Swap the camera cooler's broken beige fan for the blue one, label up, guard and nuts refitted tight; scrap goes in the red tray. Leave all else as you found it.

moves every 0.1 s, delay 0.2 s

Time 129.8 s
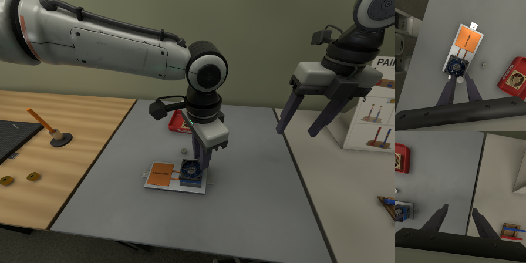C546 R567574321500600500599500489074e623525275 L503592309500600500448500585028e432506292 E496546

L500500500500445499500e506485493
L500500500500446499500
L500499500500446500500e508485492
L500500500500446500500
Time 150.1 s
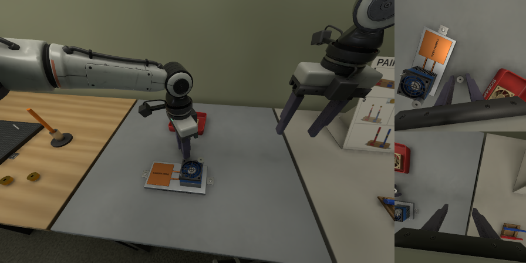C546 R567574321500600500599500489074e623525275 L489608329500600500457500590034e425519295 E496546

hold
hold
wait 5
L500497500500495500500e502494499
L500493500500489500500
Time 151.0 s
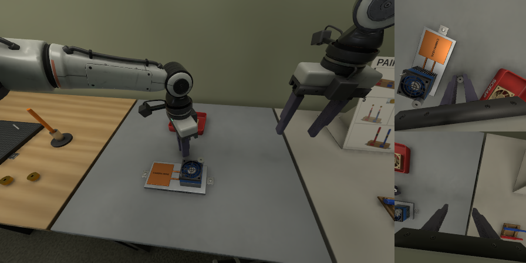C546 R567574321500600500599500489074e623525275 L489608329500600500457500590019e425519295 E496546

L500487500500479500500
L500482500500468500500
L500476500500459500500e502481494
L500472499500452500500e504477492
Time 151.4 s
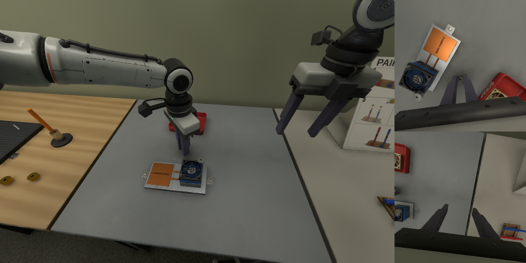C546 R566574321500600500599500489074e623525275 L489605329500600500441500581019e425516294 E496546

L500471500499448500500e504477491
L500472499499448500500e504477491
L500476495500448500500e503477490
L500481488500447500500e502477488
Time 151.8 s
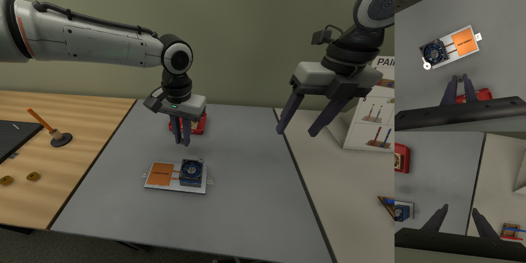C546 R567574321500600500599500489074e623525275 L489593329500600500403500525019e426507291 E496546

L501488481500447500500e501477486
L501494475500448500500e501477485
L501498472499448500500e502476484
L501499471499447499500e504475482
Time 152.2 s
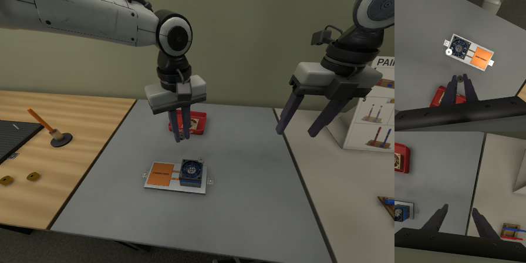C546 R567574321500600500599500489074e623525275 L489585324500600500414500449019e427496286 E496546

L501500470500447500500e507475480
L500500470500448500500e510475478
L500499472499450500500e511476478
L501500474499455500500e520474473
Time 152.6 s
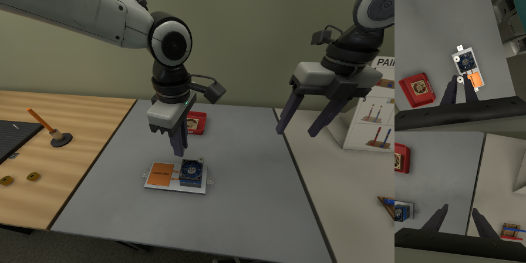C546 R567574321500600500599500489074e623525275 L489584313500600500467500406019e429486278 E496546

L501503480499465500500e533472467
L500505486500475500500e537477468
L500507494500485500500e527488481
L500509498500494500500e515497494
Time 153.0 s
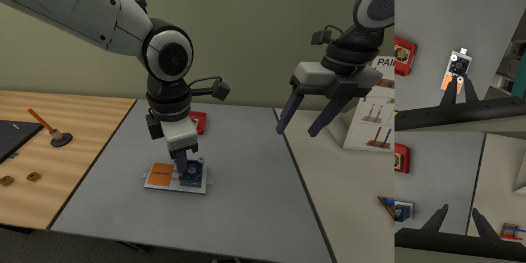C546 R567574321500600500599500489074e623525275 L489585300500600499541499409019e439474266 E496546

L500507500e506500500
L500503500500500500500e501500500
Le499500500
hold
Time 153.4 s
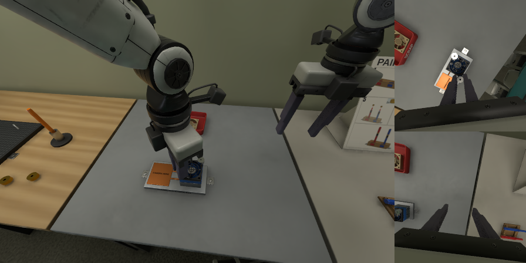C546 R567574321500600500599500489074e623525274 L489588299500600500553500415019e447471261 E496546

hold
L500502499
L501505499
L501507500
L500507500
